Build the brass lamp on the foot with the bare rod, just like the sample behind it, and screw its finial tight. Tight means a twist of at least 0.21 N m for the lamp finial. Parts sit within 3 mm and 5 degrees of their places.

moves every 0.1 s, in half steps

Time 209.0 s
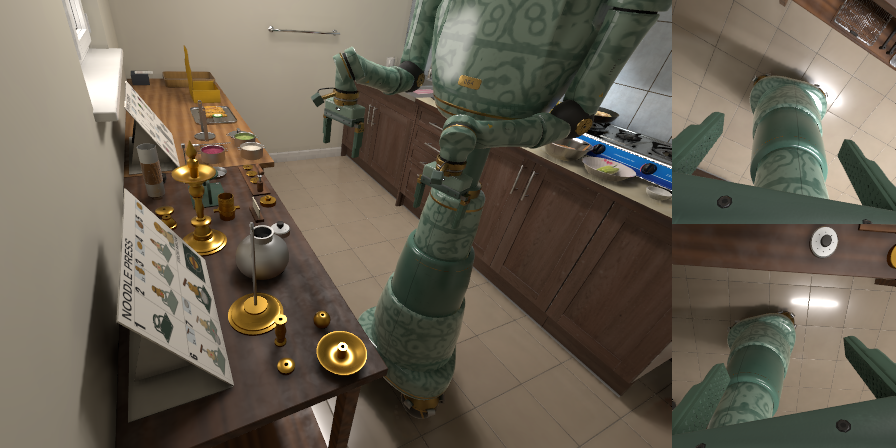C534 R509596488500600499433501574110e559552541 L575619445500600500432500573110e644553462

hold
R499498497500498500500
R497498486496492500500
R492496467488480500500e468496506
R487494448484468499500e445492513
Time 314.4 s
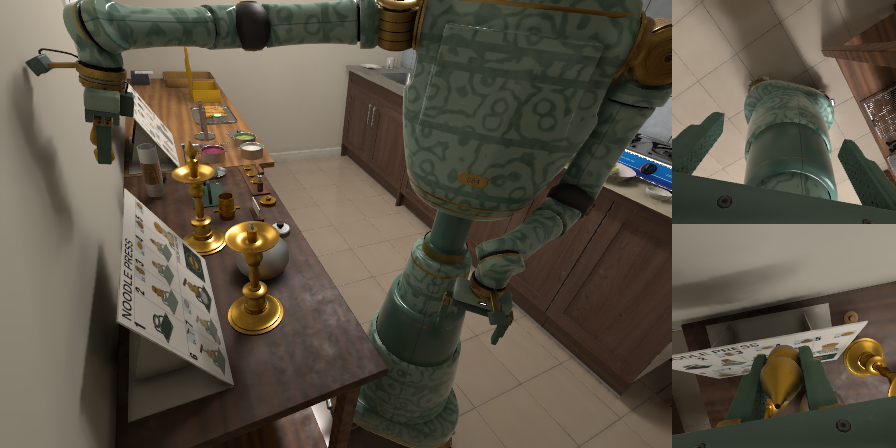C534 R398575401481598490454500589029e455522462 L588656384500600500406500533110e643590428

hold
hold
R502496501
hold
hold
R519504500500488500500
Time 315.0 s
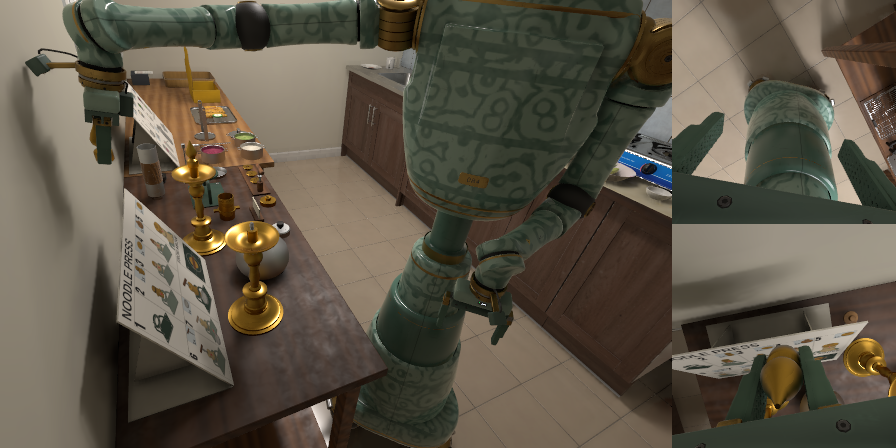C534 R398575401481598490454500589029e455522462 L588657383500600500406500533110e643590428

R539510501500476500500
R553514502500468500500
R559514503500466500500
R562516503501464498500
R560516502499464497500
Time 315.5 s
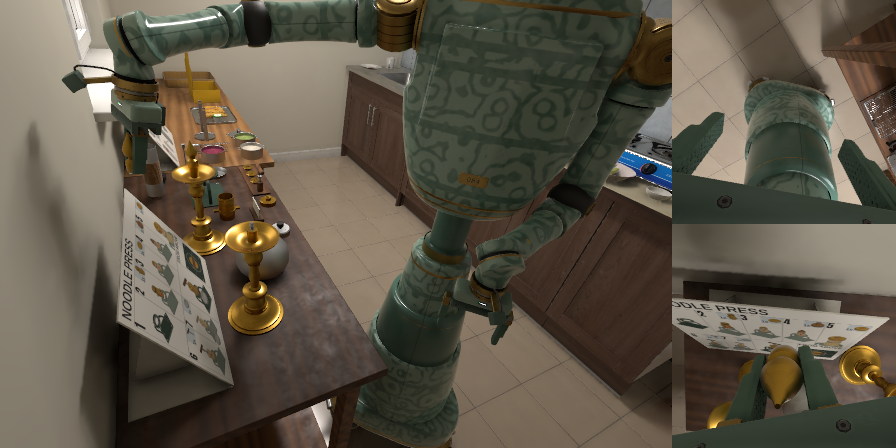C534 R412580401484598485429499571029e454521472 L588657383500600500406500533110e643590428

R560518502499464497500
R562518503501462498500
R562516503501462498500
R560516502500464500500
R561516500498464499500
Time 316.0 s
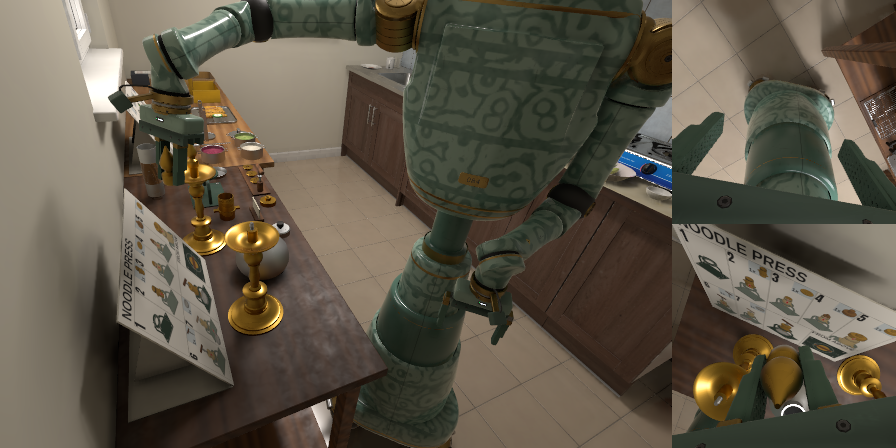C534 R428585401490598481410499544029e455519479 L588657383500600500406500533110e643590428

R560516502499464497500
R560516502501464498500
R560516502500464500500
R562516503500464500500
R562516503501464498500
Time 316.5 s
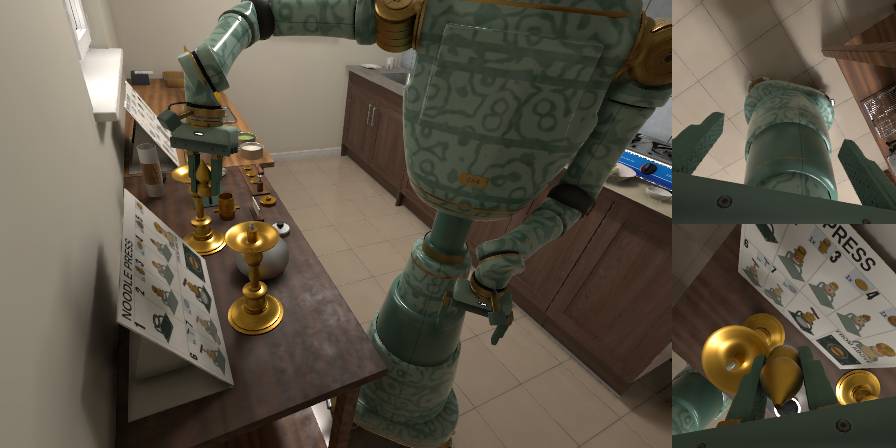C534 R442589402496598479401499515029e455518483 L588657383500600500406500533110e643590428

R562514503501464498500
R562512503498464499500
R562510503498462499500
R559510503500464500500
R555508503500468500500
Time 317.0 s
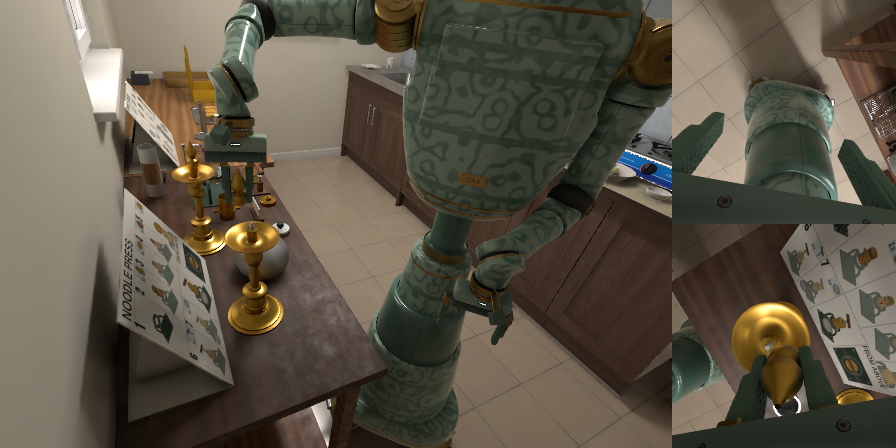C534 R459594402504598479402499479029e455519483 L588657383500600500406500533110e643590428

R546506502501474498500
R527502502501484498500
hold
hold
hold
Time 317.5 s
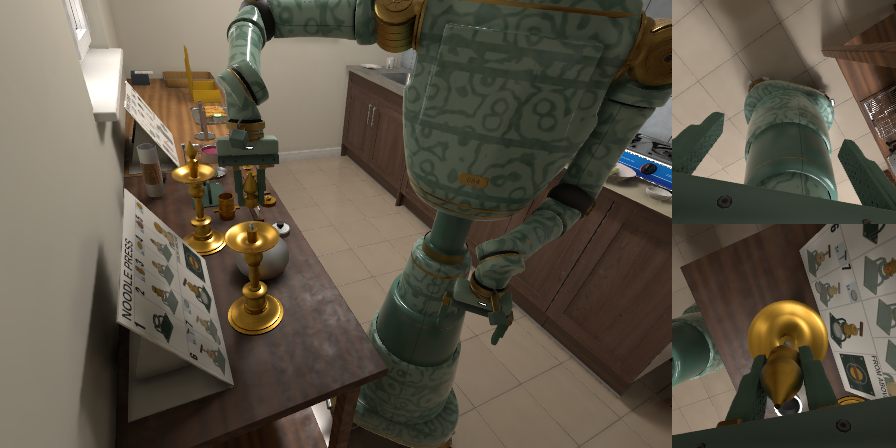C534 R464594403506598480405500469029e455519483 L588657383500600500406500533110e643590428

R499516497
R500534496
R499540497
R500534500
R499526502
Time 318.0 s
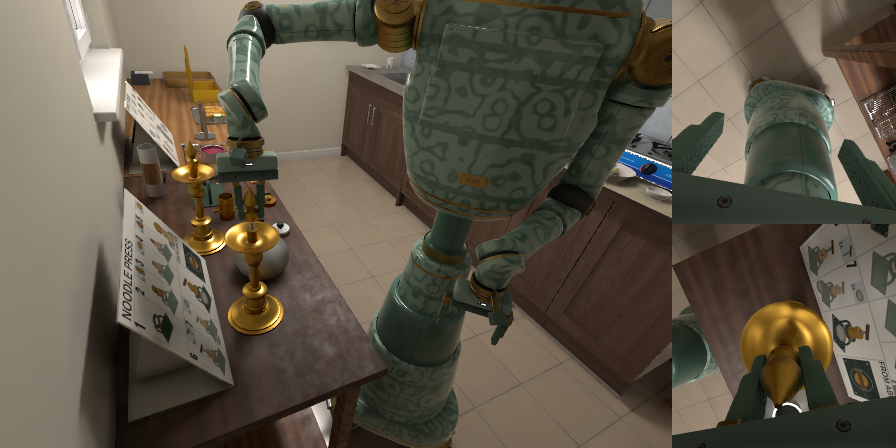C534 R464602402506598480405500470029e455523481 L588657383500600500406500533110e643590428

R502518501
R502514501
R502514501
hold
hold
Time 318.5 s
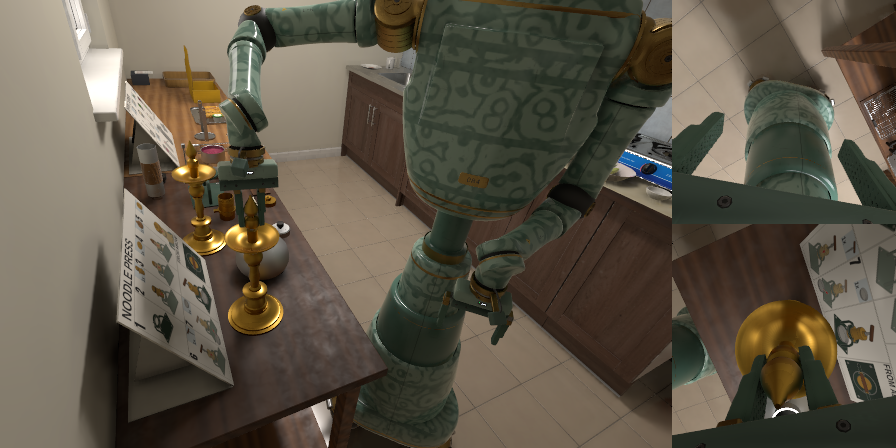C534 R464607402506598480405500470029e456525480 L588657383500600500406500533110e643590428

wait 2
R500498500
R500502500
R500506500
R502508501
R502506501
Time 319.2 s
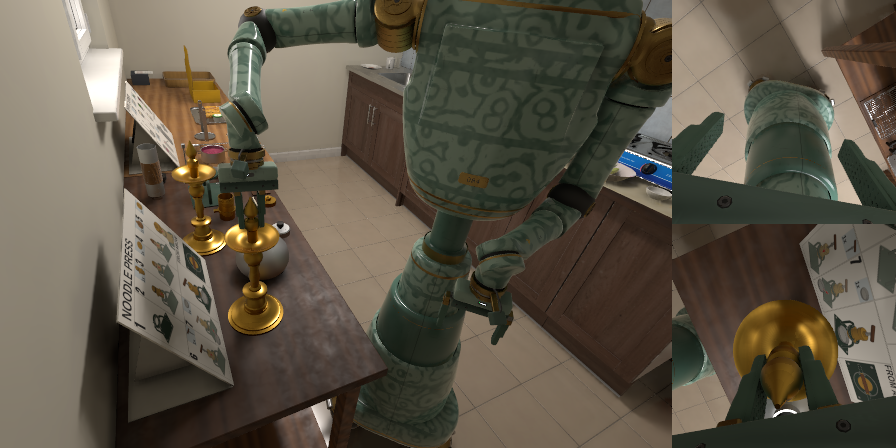C534 R464608402506598480405500470029e456525480 L588657383500600500406500533110e643590428

R501502498500526500500
R500504500500572500500
R500504500499606502500
R500504500499618502500
R500504500501620503500
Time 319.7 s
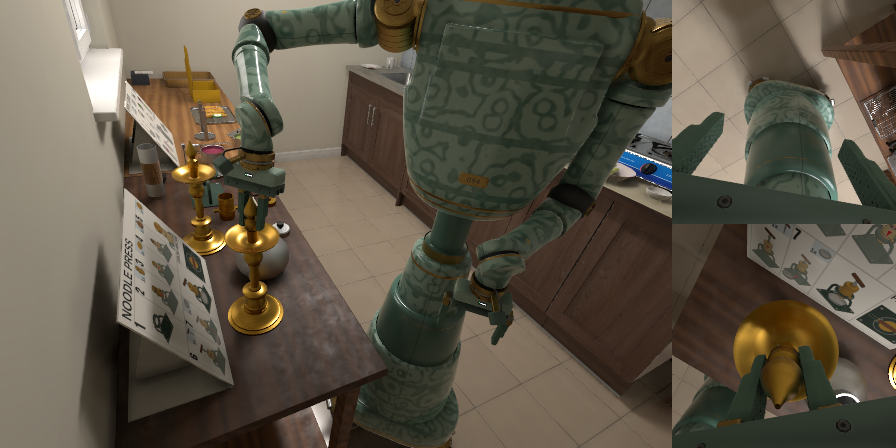C534 R463608402491598481410501544029e456526479 L588657383500600500406500533110e643590428

R500504500501620503500e500518469
R500502500501620503500
R500502500501618503500
R500502500501618503500
R500502500501620503500
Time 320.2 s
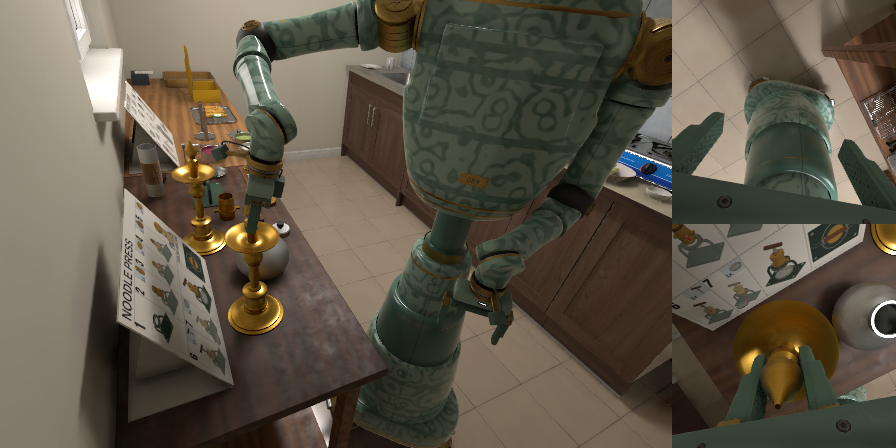C534 R463608402480598496486501599029e456531471 L588657383500600500406500533110e643590428

R500502500501598503500
R500502500502556504500
R500504500503524502515
R500502500
hold
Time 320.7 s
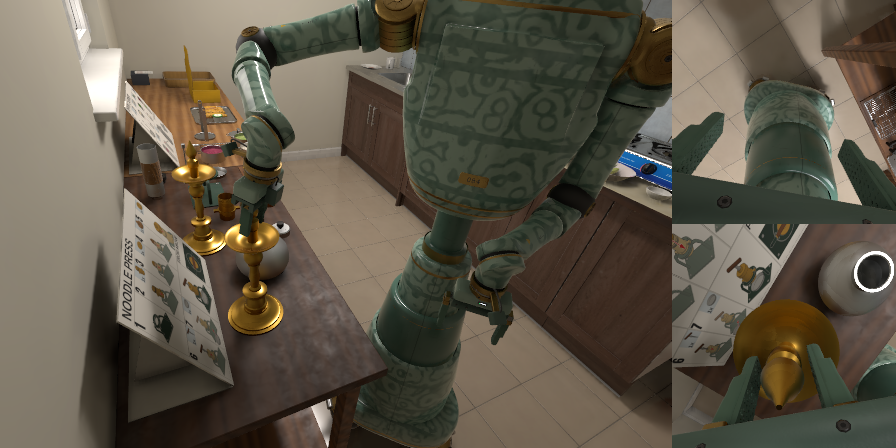C534 R463609402481598507534500594044e457534466 L588657383500600500406500533110e643590428

hold
hold
hold
hold
hold
R500498500498454496500
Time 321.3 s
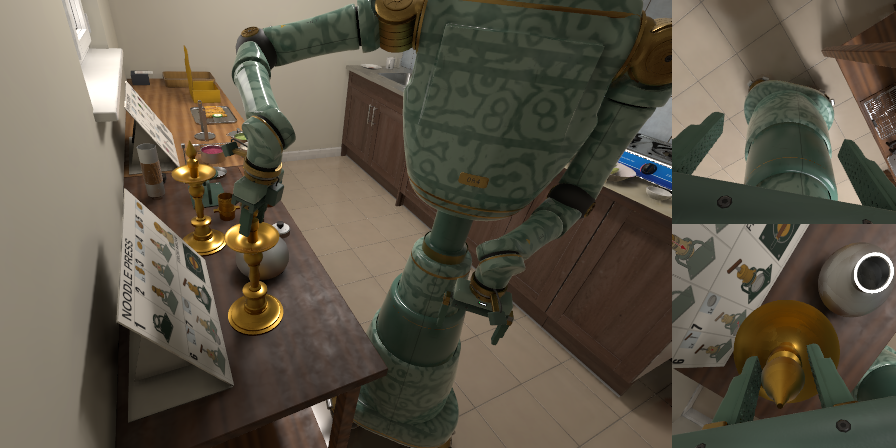C534 R463609402480598507534500594044e457534466 L588657383500600500406500533110e643590428

R500496500498408492500
R501496503500388488500
R502496501502386489500
R503498499504386490500
R501500498505386491500
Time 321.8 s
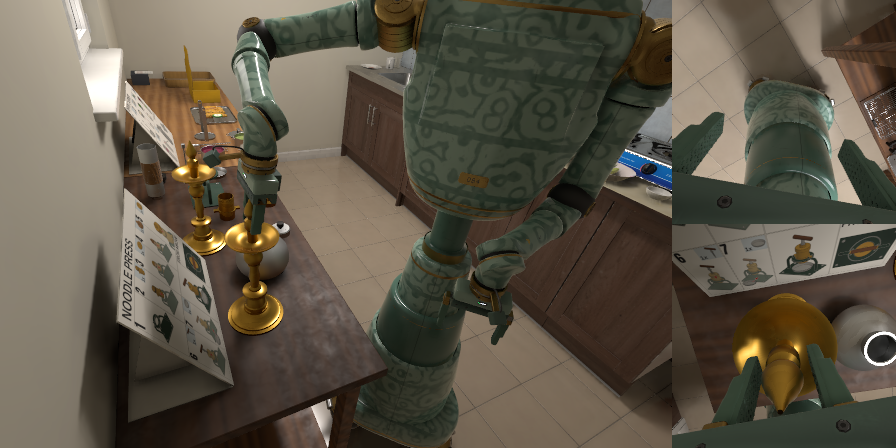C534 R464608402489599493444500583044e456530474 L588657383500600500406500533110e643590428

R500500500509386494500
R502500501509386494500
R502500501509386496500
R502500501511386497500
R500500500512386500500
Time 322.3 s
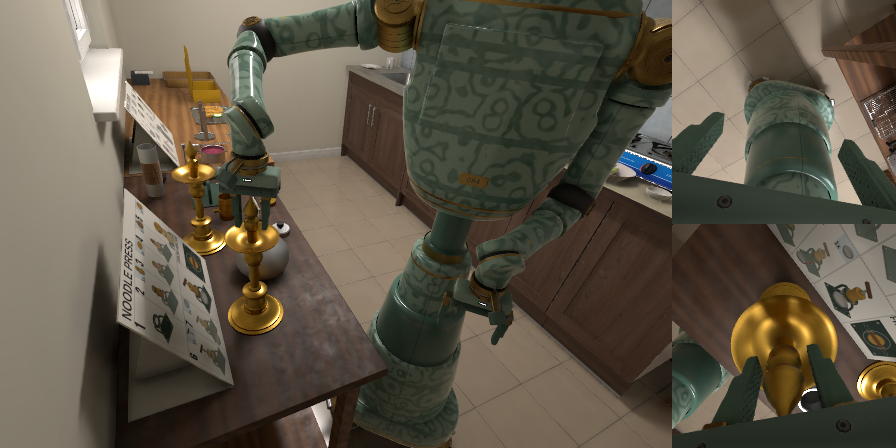C534 R464608402499600495400500504044e456530473 L588657383500600500406500533110e643590428

R500500500509386501500
R502500501503386502500
R501500503502386501500
R501500503500386500500e499496497
R500500500500388500500
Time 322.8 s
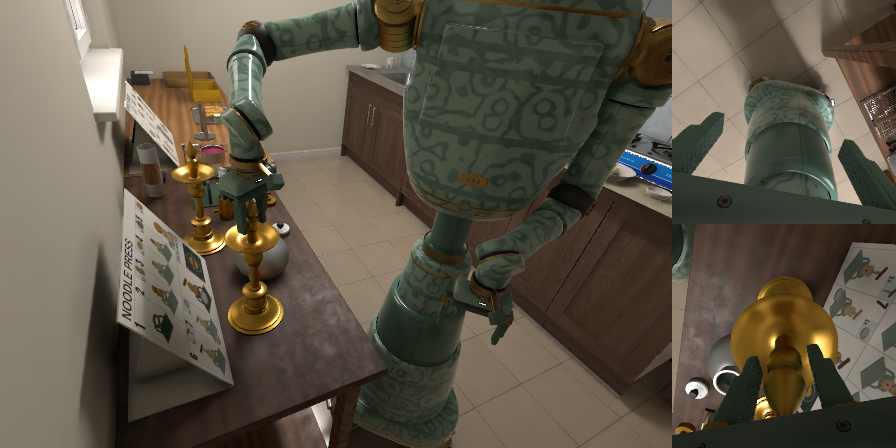C534 R464608403500600500456500410044e456531471 L588657383500600500406500533110e643590428

R500498500500388500500
R500500500500386500500
R500498500501386498500
R500500500501386498500
R502500501500386500500
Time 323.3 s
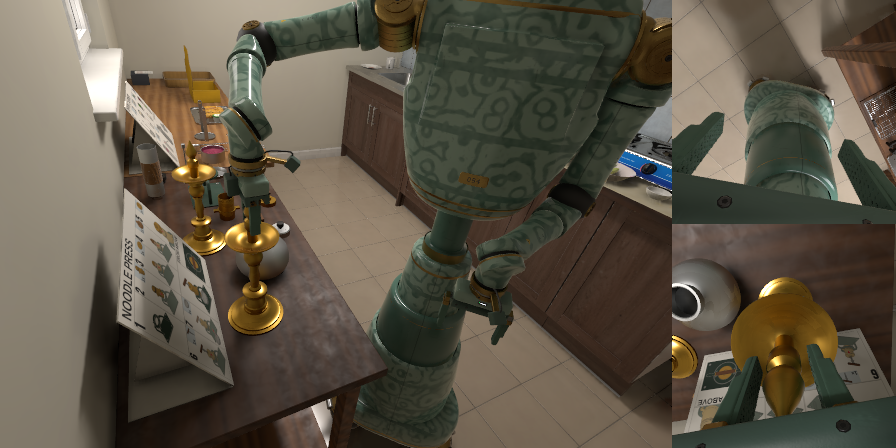C534 R464608402500600500555500416044e456532471 L588657383500600500406500533110e643590428

R500500500498394499500
R500498500498426499500
R500498500500464500500
R502500501500488500500
hold
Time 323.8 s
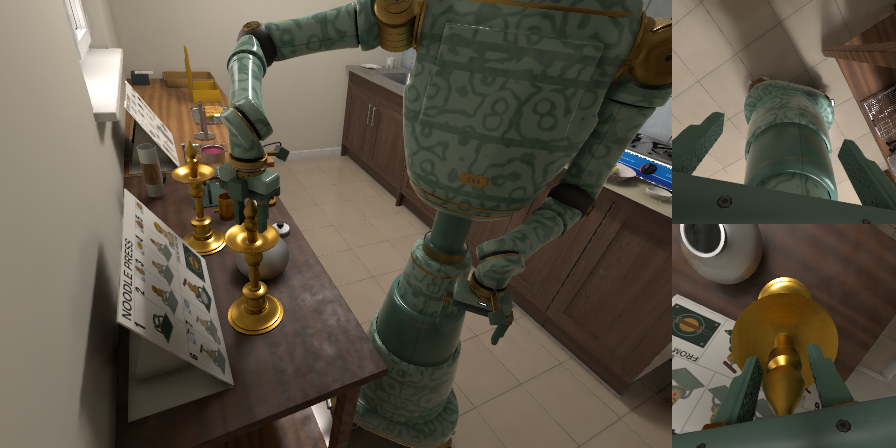C534 R464608402500600500591500458044e457532472 L588657383500600500406500533110e643590428

hold
R500498500
hold
hold
R500498500500500500480
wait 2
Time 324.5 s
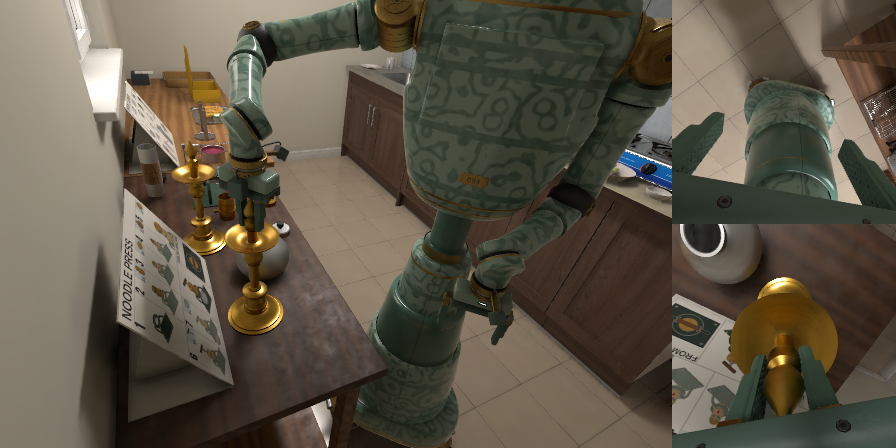C534 R464608402500600500591500458029e457532472 L588657383500600500406500533110e643590428

hold
R500498500500508500500
R500498500500550500494
R500498500502594501500
R500498500502616501500
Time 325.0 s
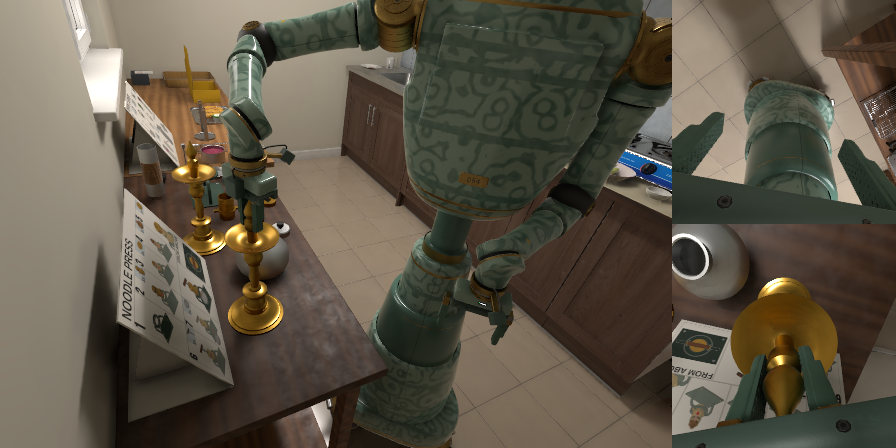C534 R464608402500600500571500430029e456532472 L588657383500600500406500533110e643590428

R500498500501618503500
R500498500501620503500
R500498500501620503500
R500500500501620503500
R500500500501620503500
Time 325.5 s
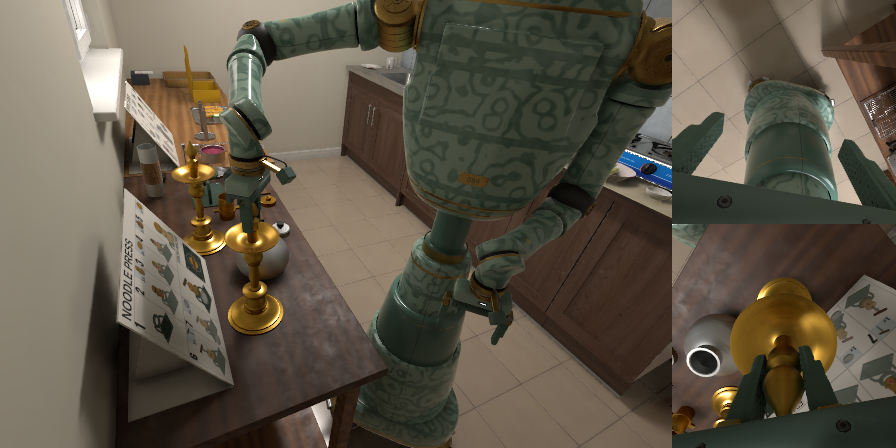C534 R464608402501600499481499402029e456531472 L588657383500600500406500533110e643590428

R500500500502620501500
R500500500502620501500
R500500500503620502500
R500500500503620502500e498494496
R500500500503622502500
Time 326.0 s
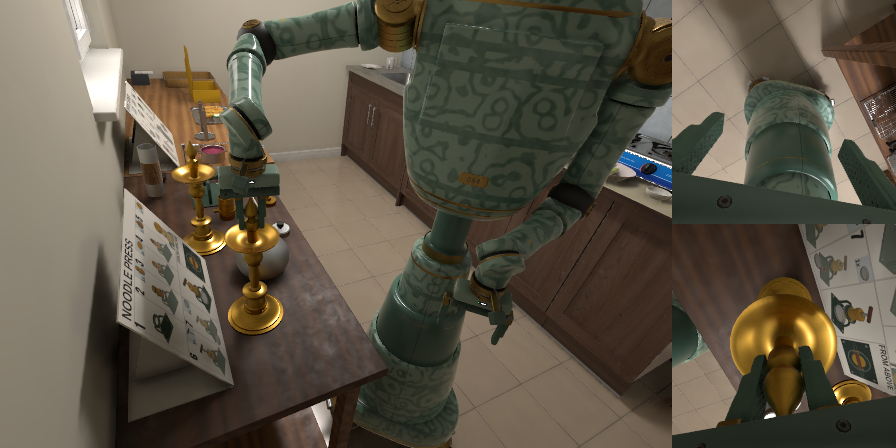C534 R464608402500600499404500472029e456531472 L588657383500600500406500533110e643590428

R500500500502622501500
R500500500502620501500
R500500500502620501500
R500500500502620501500
R500500500502620501500
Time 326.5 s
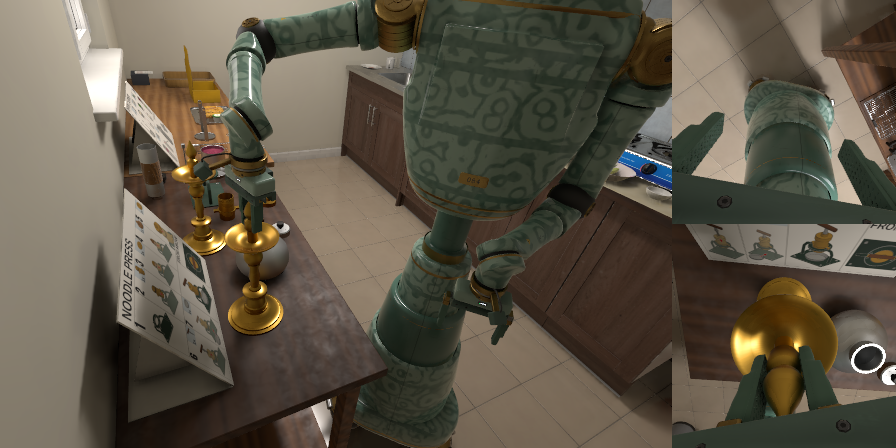C534 R464608402500600499440501580029e456530471 L588657383500600500406500533110e643590428

R500500500502620501500
R500500500502620501500
R500500500502620501500
R500500500502612501500
R500500500502578501500
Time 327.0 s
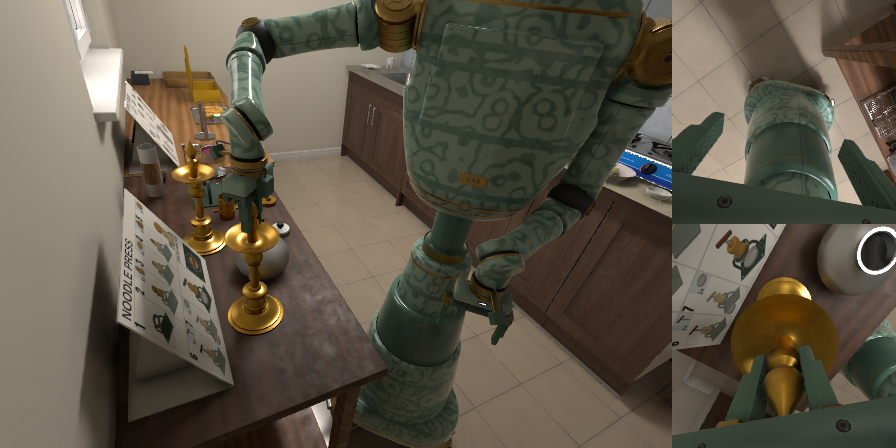C534 R464608402500600499541501591029e456530471 L588657383500600500406500533110e643590428

R500500500502538501514
R500500500503512499500
hold
R500498500500500500500
hold
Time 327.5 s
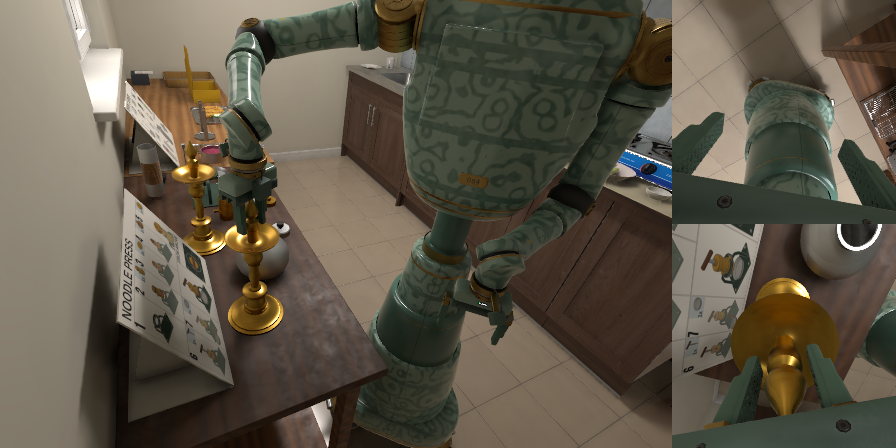C534 R464608402500600500556500583043e456530471 L588657383500600500406500533110e643590428

hold
hold
R502500501500450500500
R502500501500400500500
R502498501500380500500
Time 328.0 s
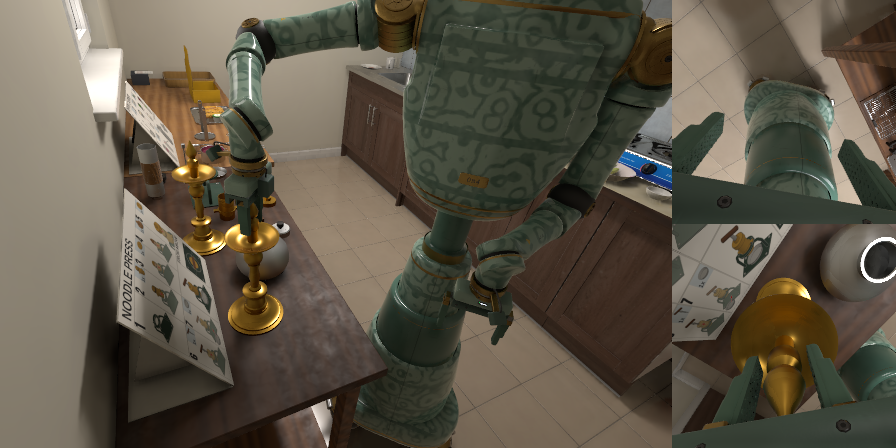C534 R464608402500600500514500599043e456530471 L588657383500600500406500533110e643590428

R502498501501378498500
R500500500501378498500
R500500500501378498500e499496497
R500498500500378500500
R500498500500376500500
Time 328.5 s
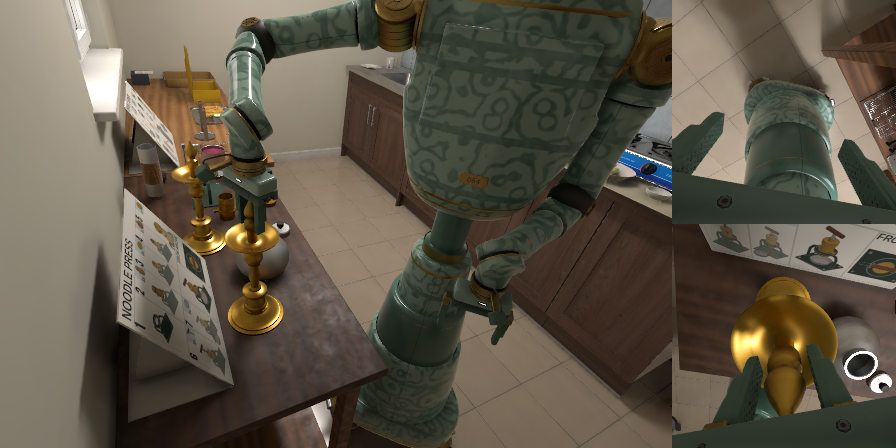C534 R464608402500600500417500556043e456530471 L588657383500600500406500533110e643590428

R502500501501376498500
R502500501501376498500
R500500500501378498500
R500500500500378500500
R500498500500378500500
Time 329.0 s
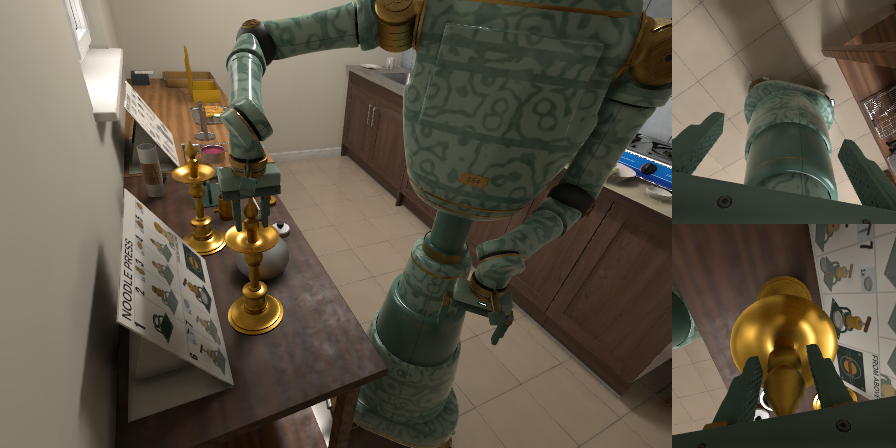C534 R464608402500600500414500450043e456531471 L588657383500600500406500533110e643590428

R500498500500378500500
R500500500501376498500
R500500500501376498500
R502500501499378497500
R502500501498378499500
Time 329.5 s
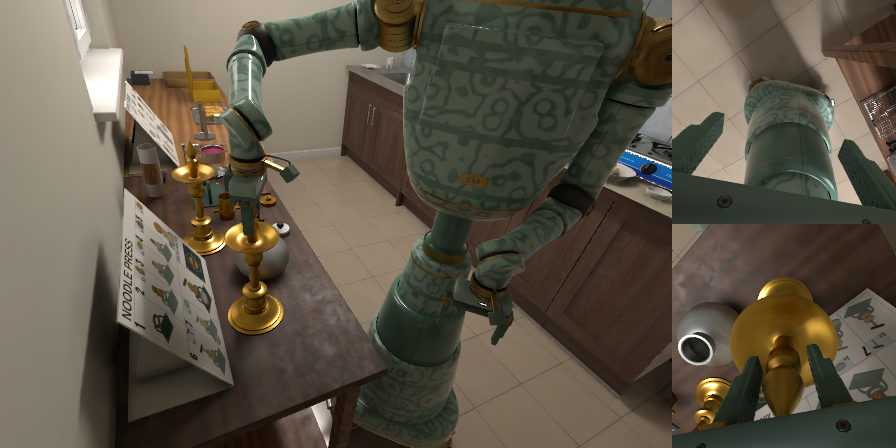C534 R464608402500600500497500400043e456532471 L588657383500600500406500533110e643590428

R500498500500378500500
R500498500500376500500
R500500500501376498500
R500500500501384498500
R502498501500422500500
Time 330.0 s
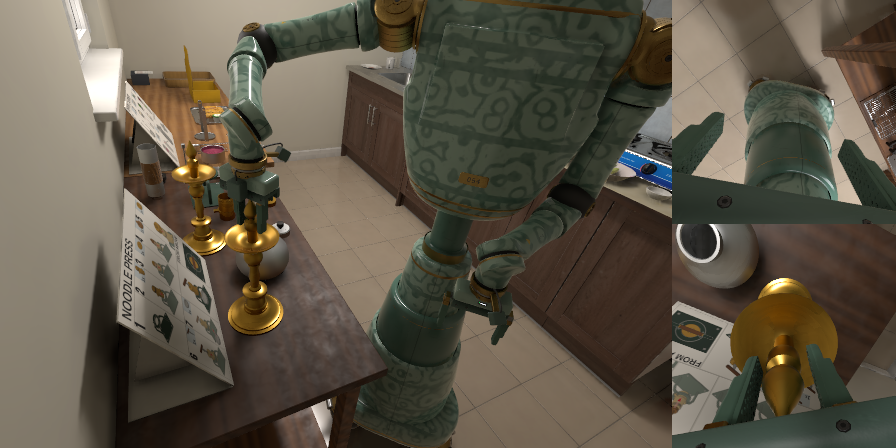C534 R464608402500600500591500459043e457532471 L588657383500600500406500533110e643590428

R502498501498464499481
R500500500498488499500
R500500500
hold
R500500500500508500500
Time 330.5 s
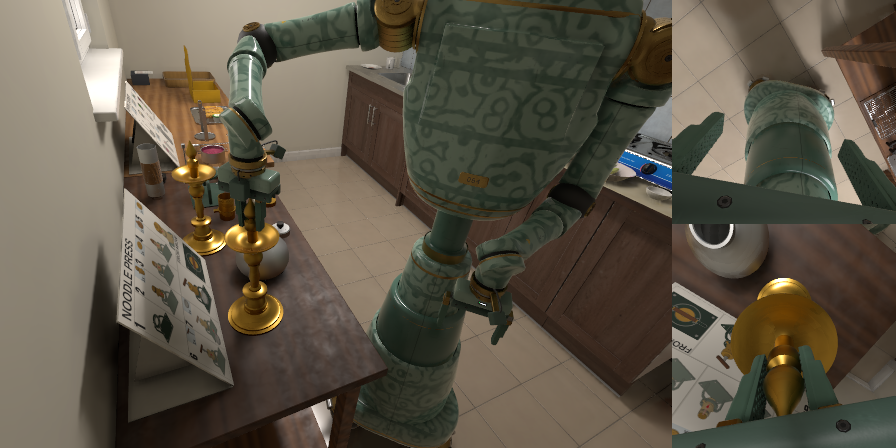C534 R464608402500600500595500468029e457532472 L588657383500600500406500533110e643590428

R500500500500550500494
R500500500501596503500e498492496
R500500500501618503500
R500500500501622503500
R500500500501622503500
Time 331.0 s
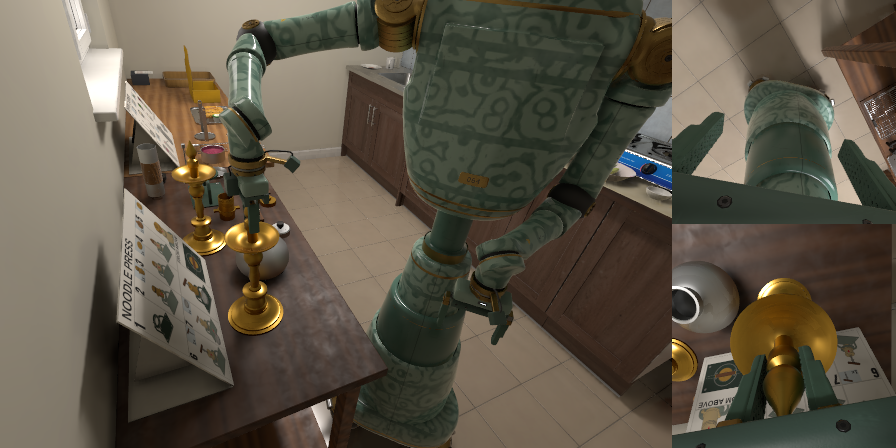C534 R464608402501600499533499406029e456531471 L588657383500600500406500533110e643590428

R500500500501624503500
R500500500501624503500
R500500500502624504500
R500500500503622502500
R500500500503622502500
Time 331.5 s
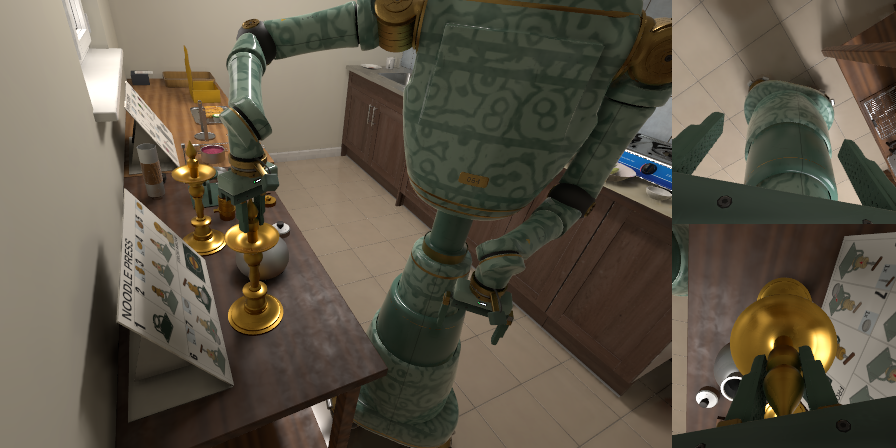C534 R464608402500600499438499422029e456531472 L588657383500600500406500533110e643590428

R502500501502622501500
R502500501502622501500
R502500501502624501500
R502500501502624501500
R502500501502624501500
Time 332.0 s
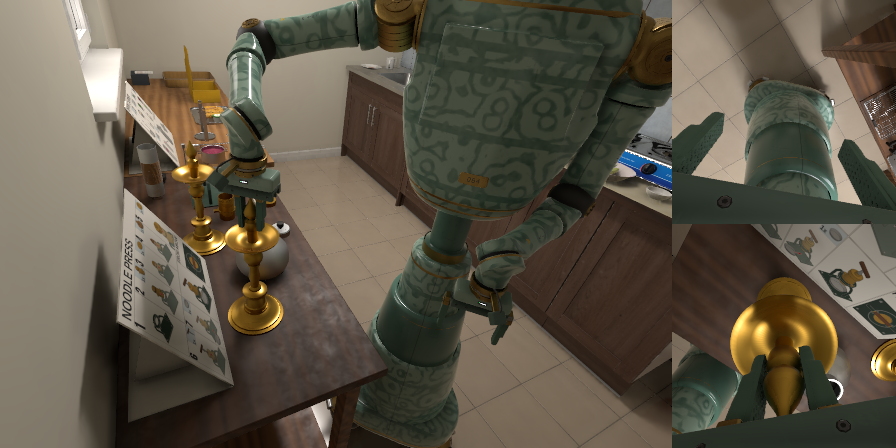C534 R464608402500600499402500522029e456531472 L588657383500600500406500533110e643590428

R502500501502622501500
R502500501502622501500
R502500501502624501500
R502500501502624501500
R502500501502622501500
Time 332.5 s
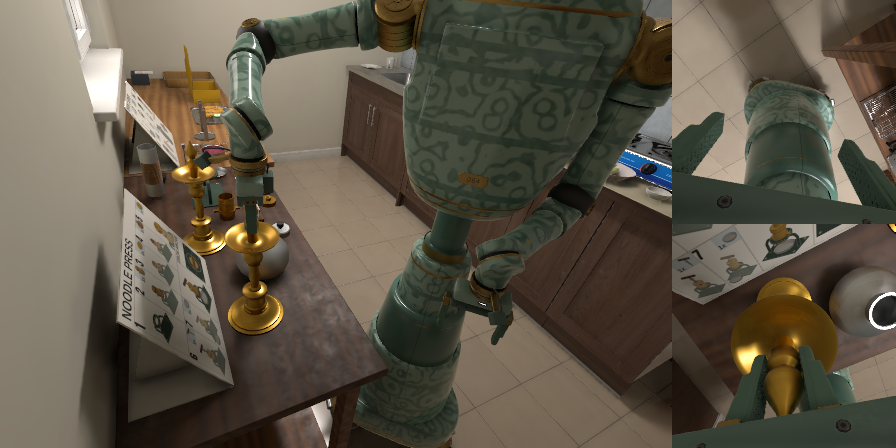C534 R464608402500600499478501598029e456530471 L588657383500600500406500533110e643590428

R502500501502622501500
R502500501502616501500e498494492
R502500501502580501500
R502500501502538501514
R502500501503512499500
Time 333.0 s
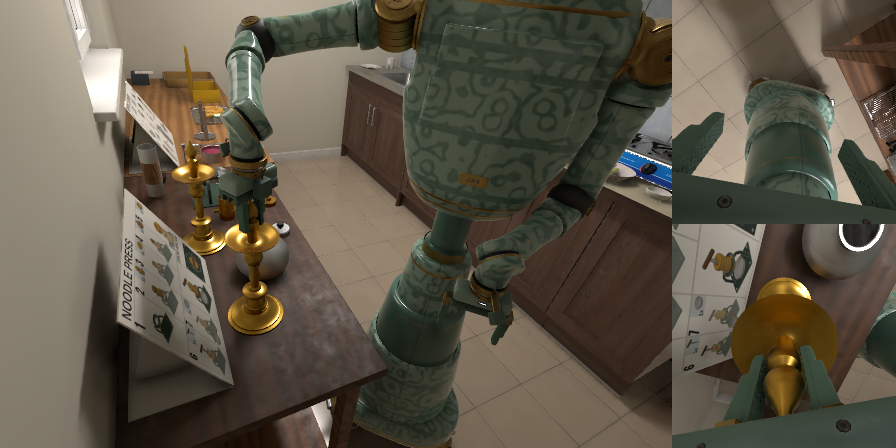C534 R464609402500600499556501583043e456529471 L588657383500600500406500533110e643590428

hold
R500500500500500500500
hold
hold
R500498500
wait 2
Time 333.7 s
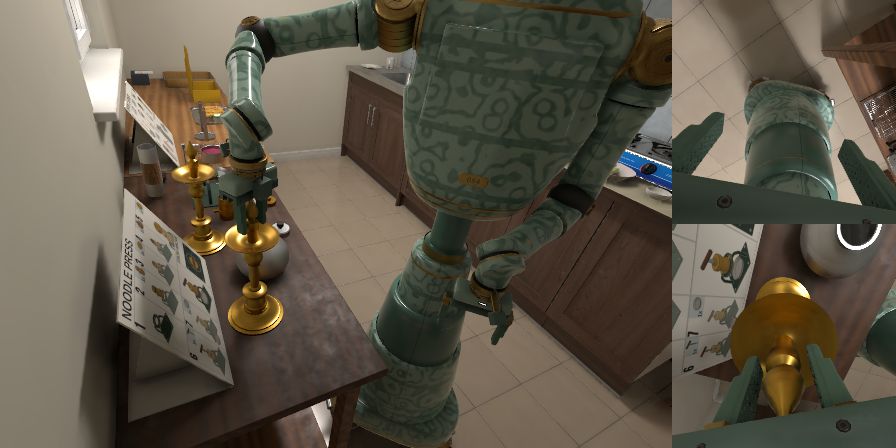C534 R464609402500600500556500583043e456529471 L588657383500600500406500533110e643590428

R500500500500450500500
R500500500500400500500
R500500500500380500500
R500498500500378500500
R500498500501378498500
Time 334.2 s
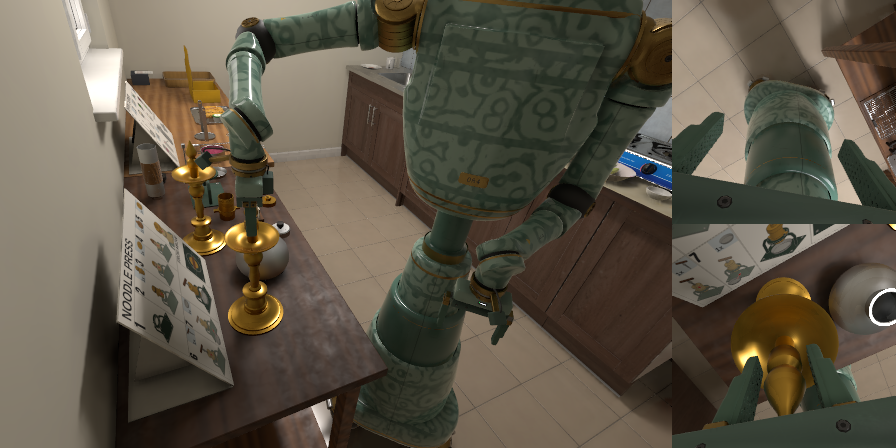C534 R464609402500600500470500595043e456530471 L588657383500600500406500533110e643590428

R500498500501376498500
R500500500501378498500
R500500500500378500500
R500500500500376500500
R500498500500376500500
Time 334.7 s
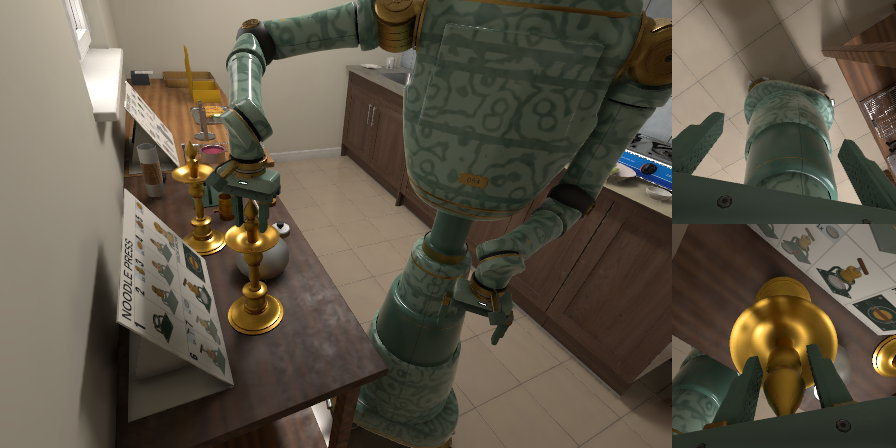C534 R464609402500600500401500514043e456531471 L588657383500600500406500533110e643590428

R502498501501376498500
R502500501501378498500
R500500500501378498500
R500500500500376500500
R500500500498376499500
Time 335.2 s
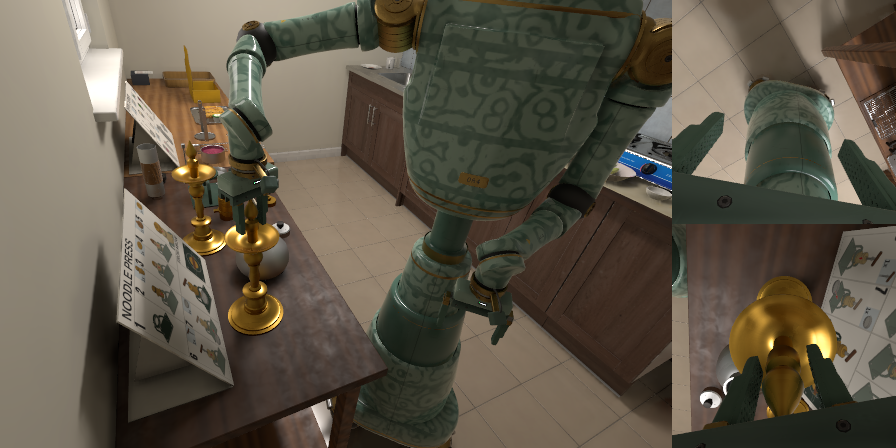C534 R464609402500600500444500417043e456532471 L588657383500600500406500533110e643590428

R502500501500376500500
R502498501501378498500
R500498500501378498500
R500500500500378500500e498494499
R500500500498378499500
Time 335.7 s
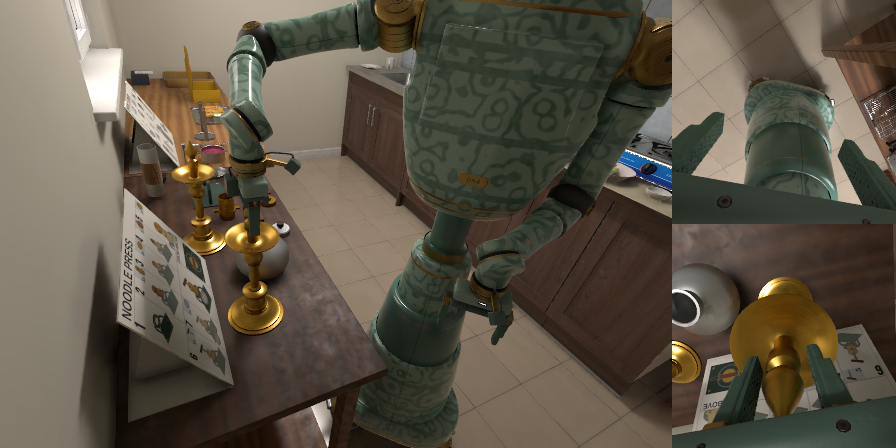C534 R464609402500600500540500409043e456532471 L588657383500600500406500533110e643590428

R500498500499378497500
R500498500501384498500
R500500500500420500500
R500500500500462500481
R502500501500488500500
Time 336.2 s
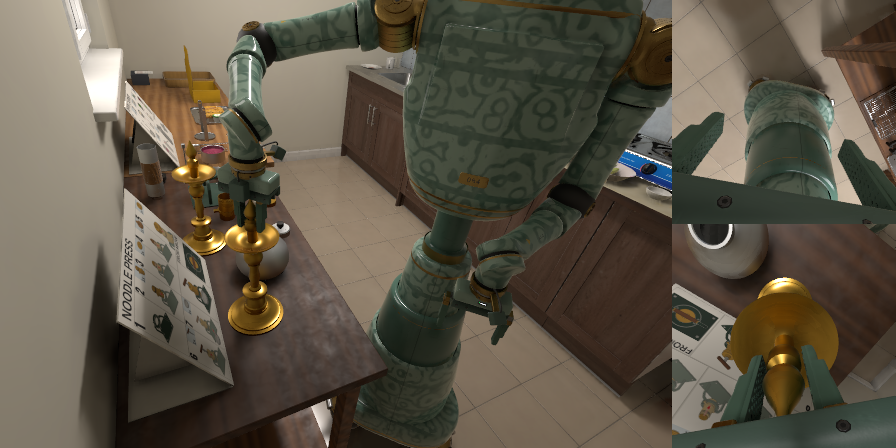C534 R463609402500600500595500468029e456532471 L588657383500600500406500533110e643590428

hold
hold
R502498501500508500500
R502500501499550502494
R502500501499596502500
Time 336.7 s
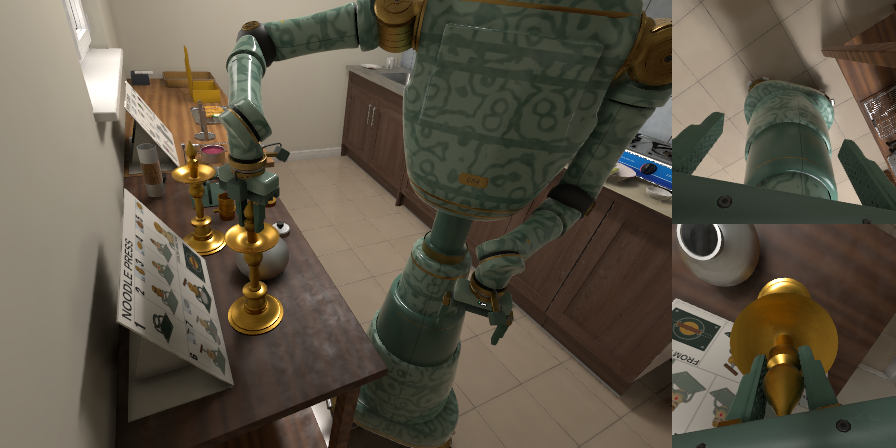C534 R464609402500600500589500455029e456532471 L588657383500600500406500533110e643590428

R502500501499618502500
R502500501501624503500
R502500501501624503500
R502500501501624503500
R502500501502624504500
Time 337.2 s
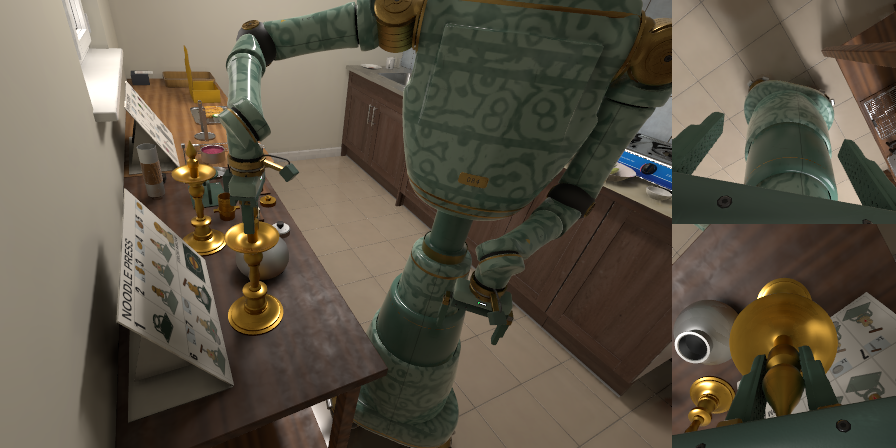C534 R463609402501600499489499401029e456531472 L588657383500600500406500533110e643590428

R502500501502624504500
R503500499502624504500
R501500498503624502500
R501500498503624502500
R501500498503624502500
